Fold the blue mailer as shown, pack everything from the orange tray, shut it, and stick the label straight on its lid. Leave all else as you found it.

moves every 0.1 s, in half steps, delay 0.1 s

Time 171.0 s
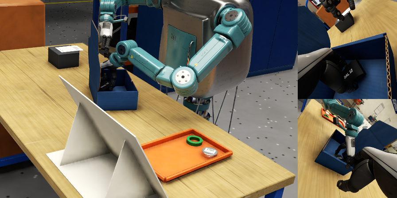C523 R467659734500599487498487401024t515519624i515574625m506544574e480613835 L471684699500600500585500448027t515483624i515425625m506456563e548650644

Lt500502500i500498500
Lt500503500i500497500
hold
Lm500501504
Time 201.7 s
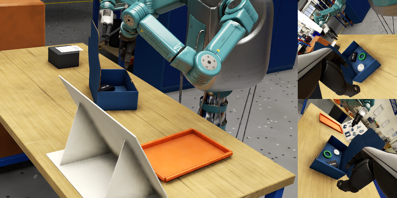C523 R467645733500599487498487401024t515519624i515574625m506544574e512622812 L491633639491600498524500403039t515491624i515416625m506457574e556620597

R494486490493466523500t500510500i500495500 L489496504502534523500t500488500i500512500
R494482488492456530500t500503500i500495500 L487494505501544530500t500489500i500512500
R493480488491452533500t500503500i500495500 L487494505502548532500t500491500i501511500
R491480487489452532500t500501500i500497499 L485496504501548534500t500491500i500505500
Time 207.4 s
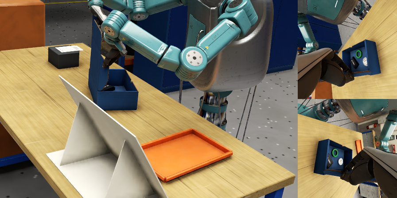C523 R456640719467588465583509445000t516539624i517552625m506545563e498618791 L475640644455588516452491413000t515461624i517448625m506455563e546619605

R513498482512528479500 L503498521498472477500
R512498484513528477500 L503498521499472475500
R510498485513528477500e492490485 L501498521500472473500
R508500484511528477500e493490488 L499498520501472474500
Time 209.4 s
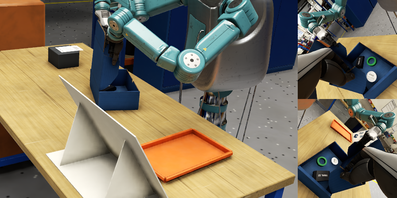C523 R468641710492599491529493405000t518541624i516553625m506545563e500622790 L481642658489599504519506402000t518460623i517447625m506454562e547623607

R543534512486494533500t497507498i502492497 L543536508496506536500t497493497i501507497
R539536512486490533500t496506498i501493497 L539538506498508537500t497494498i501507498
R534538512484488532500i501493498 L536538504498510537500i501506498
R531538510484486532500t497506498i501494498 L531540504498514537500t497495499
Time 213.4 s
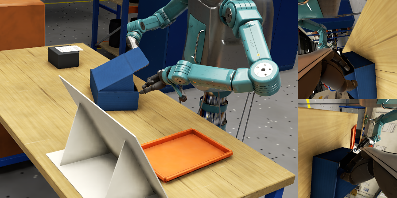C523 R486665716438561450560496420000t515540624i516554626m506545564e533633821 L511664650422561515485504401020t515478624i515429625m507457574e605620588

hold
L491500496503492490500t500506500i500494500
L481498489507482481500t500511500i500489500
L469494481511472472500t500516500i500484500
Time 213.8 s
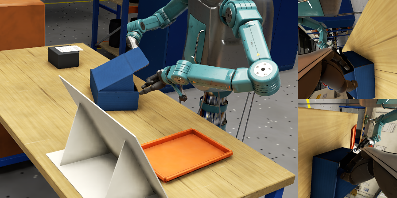C523 R486665716438561450560496420000t515540624i516554626m506545564e532633821 L510664650424564512489506401025t515481624i515425626m507457574e604619588

L460492476515464465500t500518500i500483500e469518505
L455490474515458460500t500518500i500483500e462526510
L453492473516458459500t500517499i500485499
L451492472516458459500t500512499i500489498
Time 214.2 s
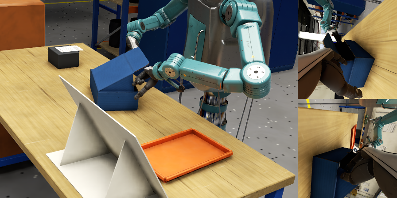C523 R486665716438561450560496420000t515540624i516554626m506545564e532633821 L503663644441580502517515403058t515503625i515402626m507457574e598623589

L453494473516458457500
L453494473516458457500
L454494476516458459500t500501500
L455494478516458459500t500501500
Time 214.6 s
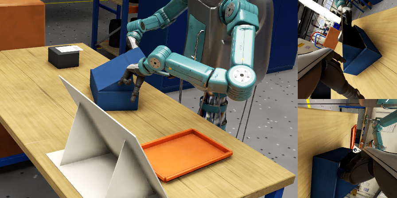C523 R486665716438561450560496420000t515540624i516554626m506545564e532633821 L494662638468595498550515415071t515512623i515395624m507457574e587627592

L459498480516458459500
L460500481517458460500
L460500483515458460500
L460502485515458460500
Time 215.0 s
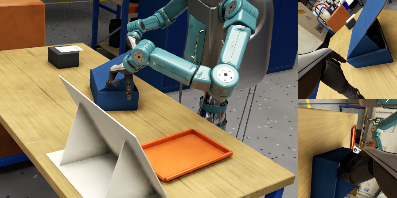C523 R486665716438561451560496420000t515540624i516554626m506545564e532633821 L486662634497600505576506435072t515512623i515394624m507457574e573629595

L461502488515458460500
L464504487516458459500
L465504490516458459500
L467504500515460460500
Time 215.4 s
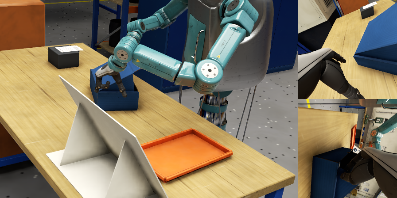C523 R486665716438561451560496420000t515540624i516554626m506545564e532633821 L479662632523595519591486460072t515512623i515394624m507457574e560628600

L468504516515460460500
Rt499503499 L471506546515458460500
L474508576515458460500
L476508595516460459500
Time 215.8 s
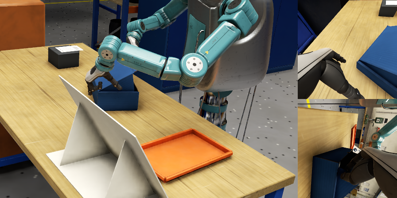C523 R486665716438561451560496420000t515540624i516554626m506545564e532633821 L474663639541583539591462485072t515512623i515394624m507457574e548625607

R500502500 L478506600515460460500
L481506600514460462500
L484506597514464467500
L488504585508476479500
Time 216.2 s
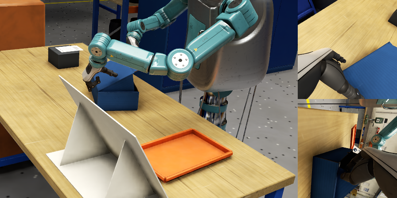C523 R486666716438561450560496420000t515540624i516554626m506545564e533633821 L470664660548564560578438504072t515512623i515394624m507457574e538626620

L494504573
L497502561498498504500
L501502554497502510500
L506502534496502513500
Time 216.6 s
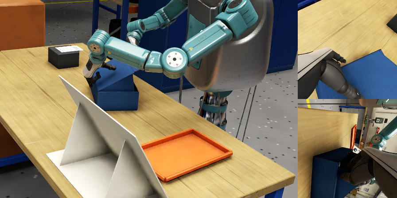C523 R486666716438561450560496420000t515540624i516554626m506545564e533633821 L468664675546561564575434509072t515512623i515394624m507457574e535628628

L511504514494502513500
L508504502496502509500
hold
hold
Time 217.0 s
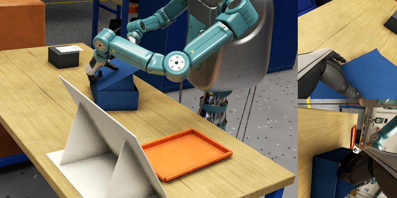C523 R486666716438561450560496420000t515540624i516554626m506545564e533633821 L470665678542567561580441509072t515512623i515394624m507457574e537631628

Rt499502499i501494498
Rt499501500i500498500
Rt500499500i500501500
Rt500499500i500501500
Rt500498500i500502499
Rt500497500i500502500
Rt500493500i499507500m500500501
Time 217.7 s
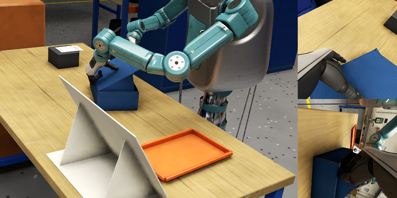C523 R486666716438561450560496420000t515538624i516556626m506545564e533633821 L470665678543567561580441509072t515512623i515394624m507457574e537631628

Rt500488500i499511500m500499505
Rt500484500i499515499m500500504
Rt500483500i500517500m500499506 Lt499499500
Rt500488500i500512500m500499505
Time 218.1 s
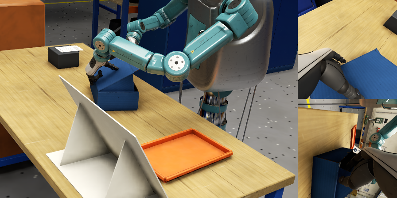C523 R486666716438561450560496420014t515527624i515567625m506544568e532633821 L470665678543567561580440509072t516513623i515394624m507457574e537631628

Rm500499504
Rm500500502
Rm500500501
hold
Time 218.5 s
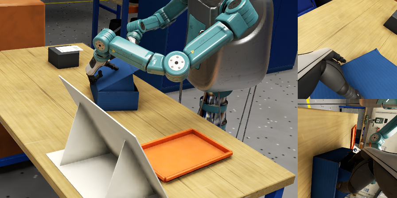C523 R486666716438561450560496420031t515515624i515579625m506543574e532633821 L470665678543567561580440509072t515512623i515394624m507457574e537631628

Rm500500501
R503500499
R511498501
R521494503
R527492518
R525492535 Lt499498500
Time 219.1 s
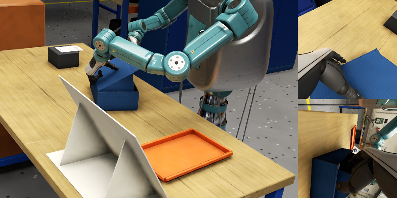C523 R489665717438561450560496420031t515515624i515579625m506543574e534632823 L470665678543567561580440509072t515513623i515394624m507457574e537631628

R515492556 Lt499498499
R503488568502502496500 Lt499497500
R494460555509508482500 Lt499495501
R489428532517514464500 Lt500494502
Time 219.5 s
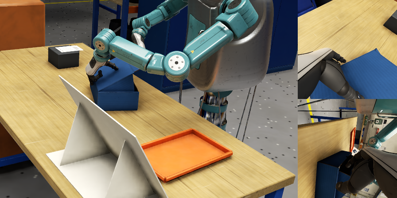C523 R491663727439562451560496420031t515515624i515579625m506543574e537623831 L470665678543566561580440509072t515512622i515394624m507457574e537631628

R486406515523518453500
R482402509524520450500
R485404499524520450500
R491416487523518453500
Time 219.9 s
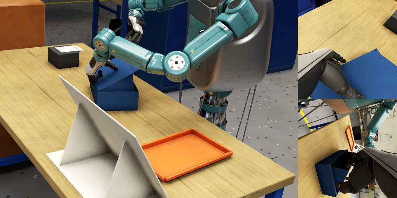C523 R489647732455584468548492413031t515515624i515579625m506543574e528615831 L470665678543566561580440509070t516510623i515394624m507457574e537631628

R505444453522516459500 Lt499497500
R518474422518514467500
R527492399514512471500
R529500394513512473500
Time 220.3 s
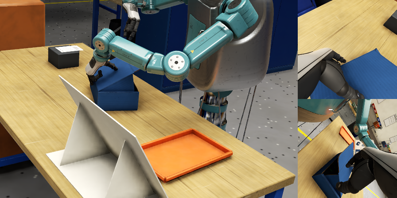C523 R491635724480597486535494407031t515515624i515579625m506543574e510617814 L470665678543566561580440509069t516509623i515394624m507457574e537631628

R530502392513512473500
R531500395513510473500
R526500415510508478500 Lt498498500
R518500440507506486500
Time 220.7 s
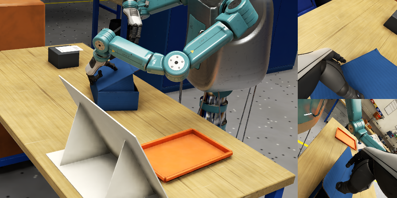C523 R499635700501600498526498403031t515515624i515579625m506543574e497619785 L470665678543566561580440509068t516509623i515394624m507457574e537631628

R509500469502504492500
R503500488
hold
hold
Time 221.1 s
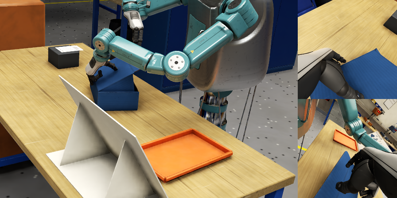C523 R500635694506600500524499403031t515515624i515579625m506543574e496619780 L470665678543566561580440509068t516508623i515394624m507457574e537631628

hold
hold
R508516502 L502502501499500502500
R520534505499500502500 L502502501498500504500
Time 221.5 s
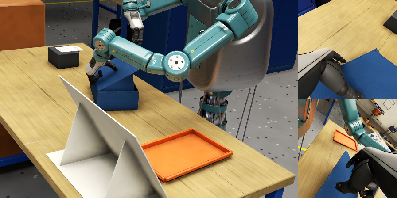C523 R501636694506600499524498403031t515515624i515579625m506543574e497620781 L470665678543567561580440509068t516508623i515394624m507457574e537631628

R531556509 L504504500497500507500
R539570510 L506506501494500513500
R536576509501500498500 L508508502493502519500
R526578506503500495500 L508506502491502522500t499502501
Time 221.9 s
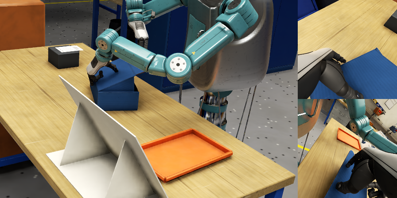C523 R507647696505600499524498403032t515515624i515579625m506543574e501625784 L470666678539571559583446511067t515507623i515394624m507457574e539632627

R520576505502500492500 L508508502490502524500t500504500
R518572504502500492500 L507510503492500525500t501504500
R512560503502500492500 L507510503491500527500e532516480
R508546502501500494500t501499501 L508512502491502527500
